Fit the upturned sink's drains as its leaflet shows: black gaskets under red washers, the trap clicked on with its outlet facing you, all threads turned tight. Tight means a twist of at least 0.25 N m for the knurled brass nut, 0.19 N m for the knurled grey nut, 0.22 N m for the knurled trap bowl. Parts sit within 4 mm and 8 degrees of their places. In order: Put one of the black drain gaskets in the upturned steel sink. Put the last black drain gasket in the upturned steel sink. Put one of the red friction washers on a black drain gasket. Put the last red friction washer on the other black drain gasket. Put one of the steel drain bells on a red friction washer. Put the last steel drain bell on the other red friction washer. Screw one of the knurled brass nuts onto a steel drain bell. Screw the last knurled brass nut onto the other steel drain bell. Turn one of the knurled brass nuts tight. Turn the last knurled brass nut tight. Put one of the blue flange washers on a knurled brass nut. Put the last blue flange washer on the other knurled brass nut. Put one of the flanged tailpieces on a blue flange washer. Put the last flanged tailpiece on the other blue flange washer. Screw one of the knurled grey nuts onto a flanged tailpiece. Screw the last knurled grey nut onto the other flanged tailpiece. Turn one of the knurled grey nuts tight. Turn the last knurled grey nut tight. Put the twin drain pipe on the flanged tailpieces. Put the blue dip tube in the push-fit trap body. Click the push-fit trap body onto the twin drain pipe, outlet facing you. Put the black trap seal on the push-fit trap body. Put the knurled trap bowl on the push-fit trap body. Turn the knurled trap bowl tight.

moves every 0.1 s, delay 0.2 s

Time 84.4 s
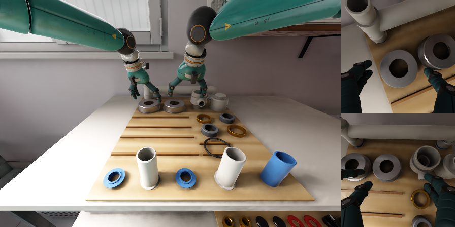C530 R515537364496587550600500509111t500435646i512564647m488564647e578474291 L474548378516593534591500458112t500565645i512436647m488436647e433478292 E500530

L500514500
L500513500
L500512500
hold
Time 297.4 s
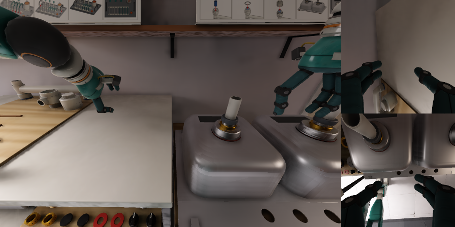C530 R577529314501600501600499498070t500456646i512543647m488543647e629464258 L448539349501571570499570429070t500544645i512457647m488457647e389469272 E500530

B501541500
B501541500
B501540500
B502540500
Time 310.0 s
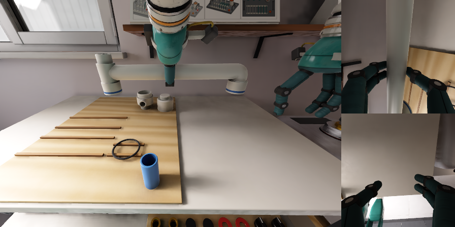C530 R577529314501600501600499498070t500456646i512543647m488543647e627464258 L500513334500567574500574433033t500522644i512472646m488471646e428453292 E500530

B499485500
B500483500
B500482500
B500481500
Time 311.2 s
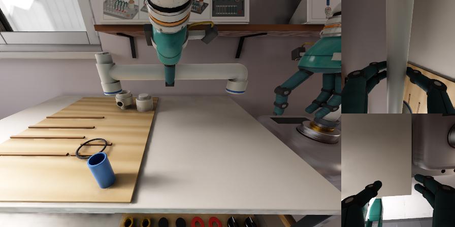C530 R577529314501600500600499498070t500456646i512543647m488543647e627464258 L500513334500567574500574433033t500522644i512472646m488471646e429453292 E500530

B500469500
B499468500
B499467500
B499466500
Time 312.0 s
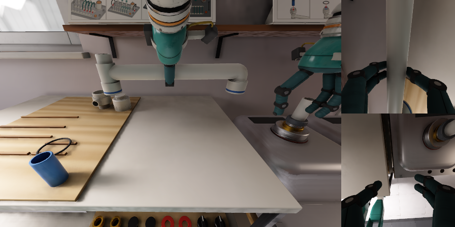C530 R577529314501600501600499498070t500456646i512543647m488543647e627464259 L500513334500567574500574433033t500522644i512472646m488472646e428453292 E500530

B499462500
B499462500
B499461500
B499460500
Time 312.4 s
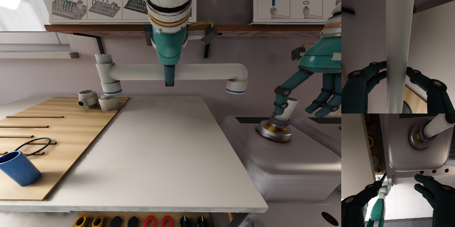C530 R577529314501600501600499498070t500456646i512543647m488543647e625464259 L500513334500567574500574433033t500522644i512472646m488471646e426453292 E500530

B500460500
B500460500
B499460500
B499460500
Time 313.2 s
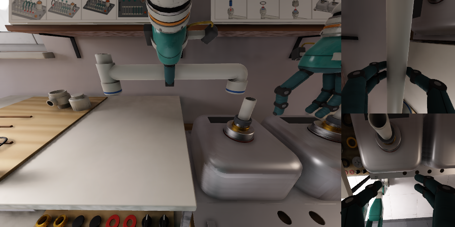C530 R577529314501600501600499498070t500456646i512543647m488543647e625464259 L500513334500567574500574433033t500522644i512472646m488472646e426453292 E500530

B500459501
B499460500
B499460500
B499460500
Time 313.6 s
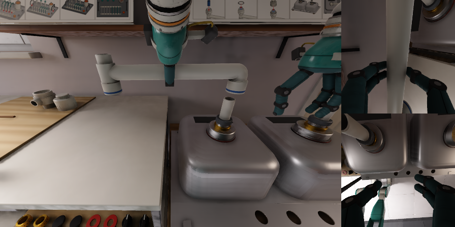C530 R577529314501600501600499498070t500456646i512543647m488543647e625464258 L500513334500567574500574433033t500522644i512472646m488472646e426453292 E500530

B499460500
B499461500
B499462500
B500462500
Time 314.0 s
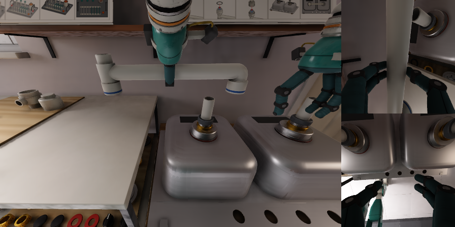C530 R577529314501600501600499498070t500456646i512543647m488543647e625464258 L500513334500567574500574433033t500522644i512472646m488472646e426453292 E500530

B500463500
B499463500
B499464500
B499465500
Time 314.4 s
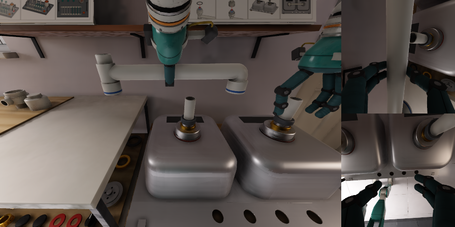C530 R577530314501600500600499498070t500456646i512543647m488543647e627464258 L500513334500567574500574433033t500522644i512472646m488472646e428453292 E500530

B499466500
B500467500
B500468500
B499469500
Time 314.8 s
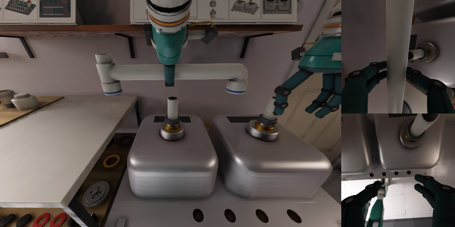C530 R577529314501600501600499498070t500456646i512543647m488543647e627464259 L500513334500567574500574433033t500522644i512472646m488472646e428453292 E500530

B499469500
B500470500
B500472500
B499474500
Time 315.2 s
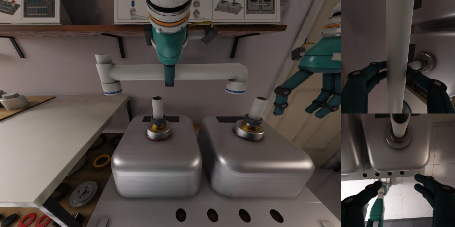C530 R577529314501600501600499498070t500456646i512543647m488543647e625464259 L500513334500567574500574433033t500522644i512472646m488472646e427453292 E500530

B499475500
B500476500
B500477499
B499478499
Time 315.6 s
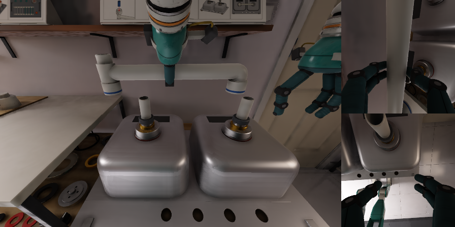C530 R577529314501600501600499498070t500456646i512543647m488543647e626464259 L500513334500567574500574433033t500522644i512472646m488472646e427453292 E500530

B499480500
B500482501
B500483500
B500484500
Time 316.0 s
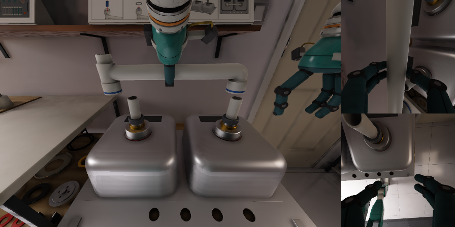C530 R577529314501600501600499498070t500456646i512543647m488543647e627464259 L500513334500567574500574433033t500522644i512472646m488472646e428453292 E500530

B500486500
B500488500
B500489500
B500491500
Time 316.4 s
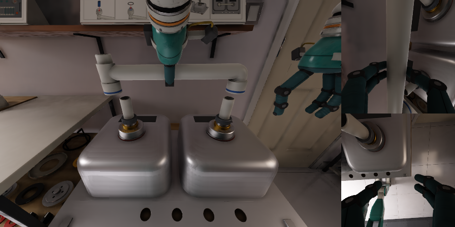C530 R577530314501600501600499498070t500456646i512543647m488543647e627464258 L500513334500567574500574433033t500522644i512472646m488472646e428453292 E500530

B499492500
B499494500
B500496500
B500497500
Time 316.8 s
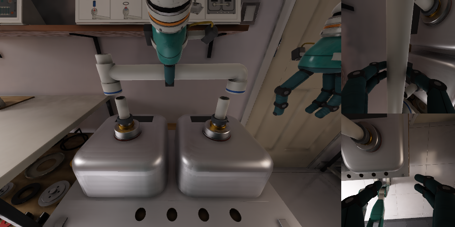C530 R577530314501600500600499498070t500456646i512543647m488543647e627464258 L500513334500567574500574433033t500522644i512472646m488472646e428453292 E500530

hold
hold
hold
hold
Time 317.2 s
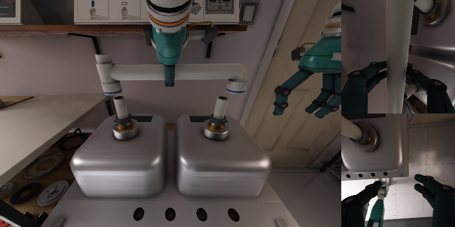C530 R577530314501600501600499498070t500456646i512543647m488543647e627464258 L500513334500567574500574433033t500522644i512472646m488472646e428453292 E500530

hold
hold
L498504511
L496508521500500501500
L494510524
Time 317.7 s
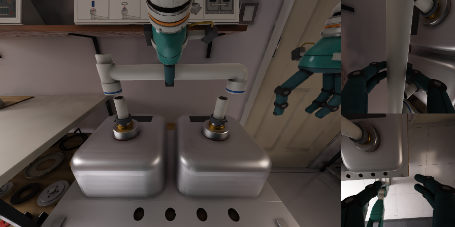C530 R577529314501600501600499498070t500456646i512543647m488543647e627464258 L500513334501567574500574433033t500522644i512472646m488472646e428454292 E500530

L496510522500500501500
L497511514
L499510505
L500509501
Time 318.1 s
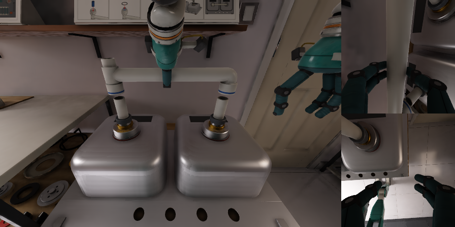C530 R577529314501600501600499498070t500456646i512543647m488543647e627464258 L498517343499567574499574433033t500522644i512472646m488472646e428456292 E500530

L500509500
L500508500
L500507500
L500508500
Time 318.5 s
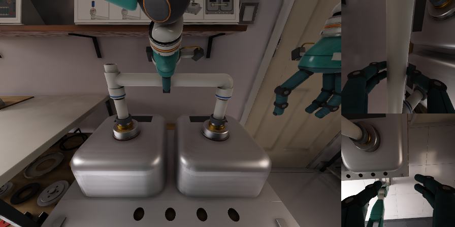C530 R577529314501600501600499498070t500456646i512543647m488543647e627464258 L498522345499567574499574433033t500522644i512472646m488472646e429459292 E500530

L500509499
L500510500
L500511500
L500510500
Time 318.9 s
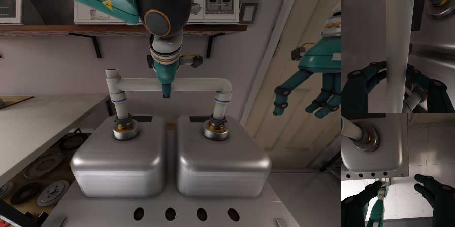C530 R577529314501600501600499498070t500456646i512543647m488543647e627464258 L498526345499567574499574433033t500522644i512472646m488472646e429462293 E500530

L500507500
L500503500
Lt500467484m500529489
hold
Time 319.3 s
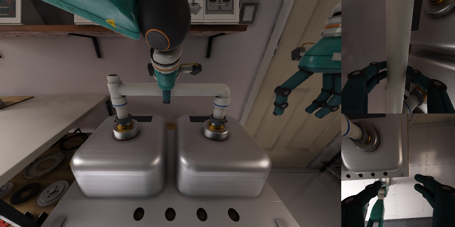C530 R577529314501600501600499498070t500456646i512543647m488543647e627464258 L498530345499567574499574433033t500522644i512472646m488472646e429464293 E500530

hold
Rt500505500i500492500m500492500 L500501500t500483494i500515496m500516496
Ri500490500m500490500 Lt500501500i500501500m500501500
Rt500505500i500495500m500495500 Lt500502500i500499500m500499500
Rt500505500i500495500m500495500 Lt500503500i500498500m500498500
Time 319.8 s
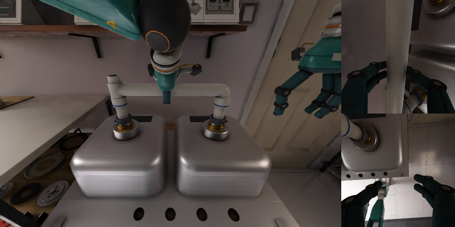C530 R577530314501600501600499498064t500458646i512540647m488540647e627464259 L498530345499567574499574433034t500523644i512471646m488471646e429464293 E500530

Rt500505500 Lt500503500i500497500m500497500
Rt500502500 L500501500t500511500i500493500m500493500
Rt500509499i500492499m500492499 Lt500519501i500485500m500485500
Rt500502500i500499500m500499500 Lt500522501i500482500m500482500
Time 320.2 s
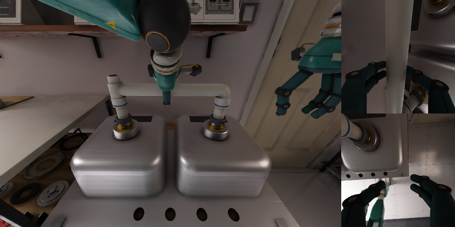C530 R577530314501600500600499498052t500464646i512533647m488533647e627464258 L498530345499567574499574433044t500528645i512467646m488467647e430464293 E500530

Ri500501500m500501500 Li500488500m500488500
hold
hold
Rt500499500
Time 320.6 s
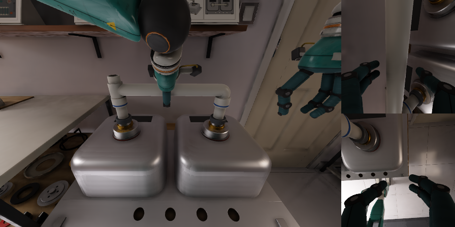C530 R577529314501600501600499498049t500467646i512532647m488532647e627464258 L498530345499567574499574433081t500550646i512451647m488451647e430464293 E500530

Lt500501500
hold
R494500498500503500500 L500495495
R483500495501507499500 L500488487
R470499491502512499500 L498484480499498498500
R459499488503516498500 L494486475497494495500
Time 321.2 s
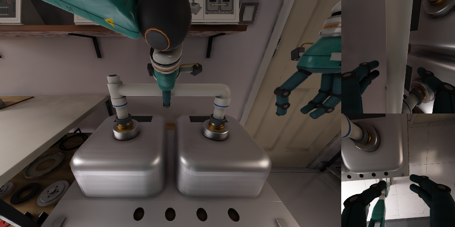C530 R575529313501600501600499495049t500466645i512533647m488533647e627464259 L498529343499567574499574433082t500550646i512451647m488451647e429463293 E500530

R452499487503519498500 L488493474493488489500
R450500486503520498500 L481503475489482483500
R451500486503520498500 L476509477487478480500
R451499486503520498500 L474510479487477479500
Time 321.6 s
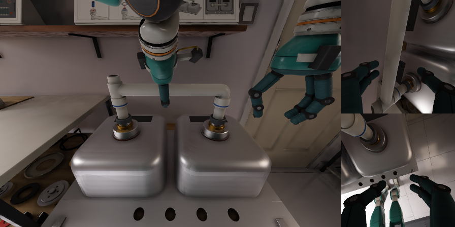C530 R554529307505600505594497467049t500466645i512533647m488533647e618468270 L493525331499574567522566428082t500550646i512451647m488451647e422462291 E500530

R451499486503520498500 L473511483487477479500
R450499486503521498500e457505528 L471512489487477478500
R450499487503521498500e453504526 L469513495487476478500
R451499487503520498500e450503523 L467513500487477479500
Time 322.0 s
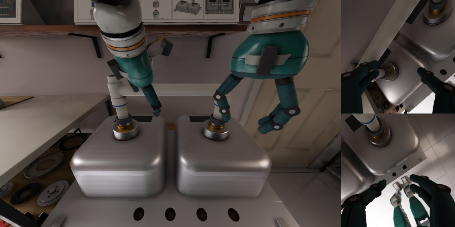C530 R535529302509599507583496444049t500466645i512533647m488533647e606471279 L483529324502585553560541431082t500550646i512451647m488451647e410467287 E500530

R451500486503520499500e448494521 L469514503488479481500
R451500486504520499500e447491517 L475510505491483484500
R452500486503520498500e445489513 L483507504494489489500
R453499487503520498500e445487509 L493503502
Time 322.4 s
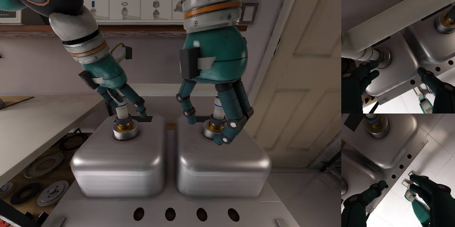C530 R511529295515599508559498419049t500466645i512533647m488533647e578470291 L469535324515591538589505454082t500550646i512451647m488451647e391472275 E500530

R460499489503517499500e453492504
R470500491502512500500
R482499495501508500500
R493500498
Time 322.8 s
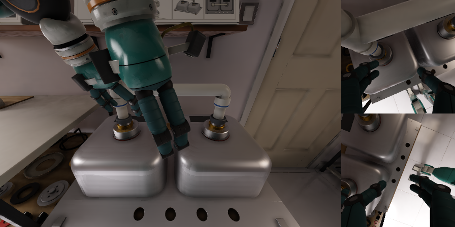C530 R495528290519598508539500408049t500466645i512533647m488533647e561467294 L468536324517591537591500458082t500550646i512451647m488451647e389473274 E500530

hold
R500500500
hold
L500500500500499500500
B500502500
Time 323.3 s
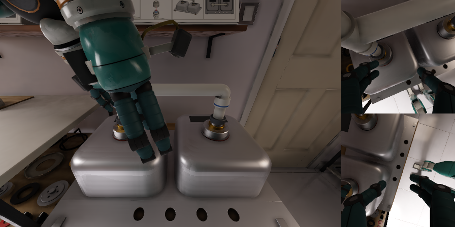C530 R492528289520598507534500406049t500466645i512533647m488533647e555467294 L468536324517591537591500457082t500550646i512451647m488451647e389473274 E500530

B500503500
B500505500
B500507500
B500509500
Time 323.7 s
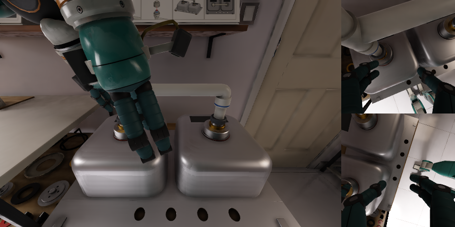C530 R492528289519598507534500406049t500466645i512533647m488533647e555467294 L468536324517591537591500458082t500550646i512451647m488451647e389473274 E500530

B500510500
B500511500
B500513500
B501515500
